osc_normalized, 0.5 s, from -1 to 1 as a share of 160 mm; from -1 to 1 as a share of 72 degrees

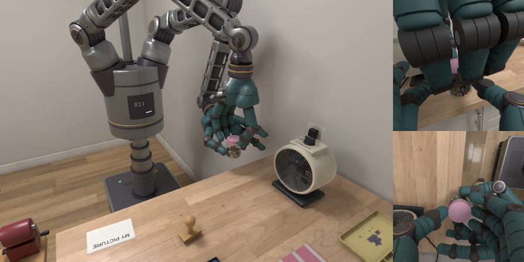R 786 177 158, 0 0 -100, -100 -9 0, 51, tips 0 -38 231, 37 37 234, 0 41 234, -37 37 234. L 774 181 105, 95 -22 -23, -25 -96 -14, 51, tips 0 42 231, 37 -125 232, 0 -37 233, -37 -124 232. Camera 1380 -328 567, -78 44 -45, 49 87 0

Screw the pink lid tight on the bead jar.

[0.010, 0.000, 0.002, 0.000, 0.000, 0.000, 0.65, 0.000, 0.032, -0.011, 0.000, -0.036, -0.006, 0.000, -0.059, -0.017, 0.000, -0.034, -0.006, 0.000, 0.000, 0.000, 0.000, 0.000, 0.000, 0.64, 0.000, 0.000, 0.000, 0.000, 0.000, 0.000, 0.000, 0.000, 0.000, 0.000, 0.000, 0.000]
